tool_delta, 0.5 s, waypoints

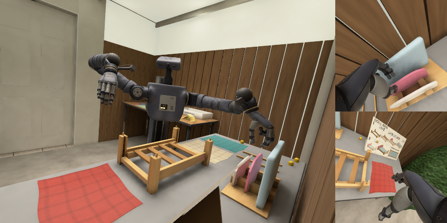R -257 97 711, 0 100 0, 24 0 -97, 96, tips 15 -12 123, 21 106 124, 4 106 125, -13 107 122, -28 104 102. L 427 189 636, -1 100 1, -73 -1 69, 23, tips 15 -28 124, 24 -66 125, 6 -66 126, -10 -40 66, -22 -39 60. Base. Camera 390, 2 16 99, 99 -13 0

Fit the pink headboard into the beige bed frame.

R500500500 L499488542500500498499t500500500i500500500m500500500r500499500l500500499
